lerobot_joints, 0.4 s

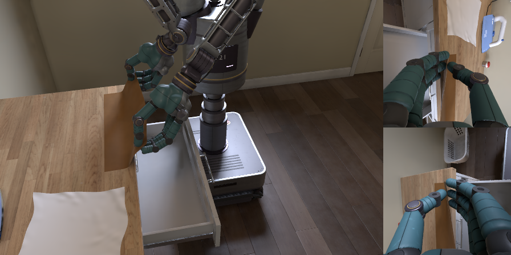R joints 29 39 18 140 -78 71 -14, 280 -435 1004, -38 -55 -74, 0 80 -60, 0, tips 0 -17 232, 37 8 234, 0 11 236, -37 16 234. L joints -18 70 16 89 14 -3 100, 713 -438 998, 28 -66 -70, -1 -73 68, 0, tips 0 15 233, 37 -6 234, 0 -12 236, -37 -33 234. Torso joints 229. Camera 1678 -430 1831, -76 13 -63, 19 98 -2
{"right_j1.pos": 28.8, "right_j2.pos": 39.0, "right_j3.pos": 18.3, "right_j4.pos": 140.2, "right_j5.pos": -78.3, "right_j6.pos": 71.1, "right_j7.pos": -13.6, "right_grip.pos": 0, "right_thumb_x.pos": 0.0, "right_thumb_y.pos": -16.6, "right_thumb_z.pos": 232.3, "right_index_x.pos": 36.8, "right_index_y.pos": 8.3, "right_index_z.pos": 233.5, "right_middle_x.pos": 0.0, "right_middle_y.pos": 11.4, "right_middle_z.pos": 235.7, "right_ring_x.pos": -36.8, "right_ring_y.pos": 15.9, "right_ring_z.pos": 234.4, "left_j1.pos": -18.4, "left_j2.pos": 70.3, "left_j3.pos": 16.4, "left_j4.pos": 88.7, "left_j5.pos": 13.8, "left_j6.pos": -2.9, "left_j7.pos": 99.6, "left_grip.pos": 0, "left_thumb_x.pos": 0.0, "left_thumb_y.pos": 14.6, "left_thumb_z.pos": 232.7, "left_index_x.pos": 36.8, "left_index_y.pos": -5.7, "left_index_z.pos": 233.8, "left_middle_x.pos": 0.0, "left_middle_y.pos": -12.4, "left_middle_z.pos": 236.3, "left_ring_x.pos": -36.8, "left_ring_y.pos": -33.1, "left_ring_z.pos": 234.4, "t1.pos": 229.1}

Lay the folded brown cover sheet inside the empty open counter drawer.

{"right_j1.pos": 36.7, "right_j2.pos": 24.8, "right_j3.pos": 25.2, "right_j4.pos": 138.0, "right_j5.pos": -63.6, "right_j6.pos": 64.0, "right_j7.pos": -39.8, "right_grip.pos": 0, "right_thumb_x.pos": 0.0, "right_thumb_y.pos": -12.7, "right_thumb_z.pos": 230.3, "right_index_x.pos": 36.9, "right_index_y.pos": 8.3, "right_index_z.pos": 233.4, "right_middle_x.pos": 0.0, "right_middle_y.pos": 6.4, "right_middle_z.pos": 233.8, "right_ring_x.pos": -36.9, "right_ring_y.pos": 15.8, "right_ring_z.pos": 234.4, "left_j1.pos": -39.7, "left_j2.pos": 64.7, "left_j3.pos": -7.3, "left_j4.pos": 82.3, "left_j5.pos": 15.1, "left_j6.pos": 14.2, "left_j7.pos": 114.9, "left_grip.pos": 0, "left_thumb_x.pos": 0.0, "left_thumb_y.pos": 9.5, "left_thumb_z.pos": 230.3, "left_index_x.pos": 36.9, "left_index_y.pos": -5.7, "left_index_z.pos": 233.8, "left_middle_x.pos": 0.0, "left_middle_y.pos": -5.7, "left_middle_z.pos": 233.7, "left_ring_x.pos": -36.9, "left_ring_y.pos": -32.6, "left_ring_z.pos": 233.6, "t1.pos": 228.2}
